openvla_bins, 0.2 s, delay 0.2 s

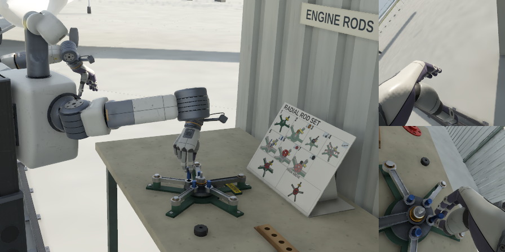R 1 146 1762, -5 95 30, -34 26 -90, 6, tips 15 34 124, 24 55 125, 6 56 125, -10 42 56, -22 42 51. L -457 -156 2284, -3 95 32, -43 28 -86, 96, tips 15 12 123, 21 -106 124, 4 -106 125, -13 -107 122, -28 -104 102. Base. Camera 796, 3 -95 -32

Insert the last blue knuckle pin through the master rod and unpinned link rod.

128 130 129 124 128 128 0 128 128 128 128 128 128 128 128 128 128 128 128 128 128 128 128 128 128 128 128 128 255 128 128 128 128 128 128 128 128 128 128 128 128 128 128 128 128 128 128
